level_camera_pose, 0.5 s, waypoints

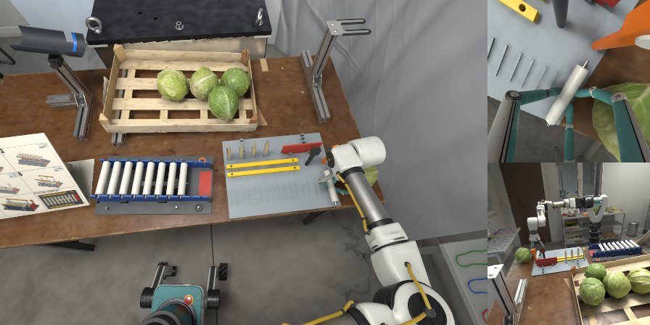R 367 844 291, 7 100 1, 99 -7 12, 26, tips 0 -23 199, 14 11 198, -14 10 198. Base. Camera 868, 3 91 41, 100 -3 0
R592711323507600501599493512026t500500500i500500500m500500500 B500500500

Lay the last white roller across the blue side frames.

R585667323508600506579490560011t500508498i497496499m503496498
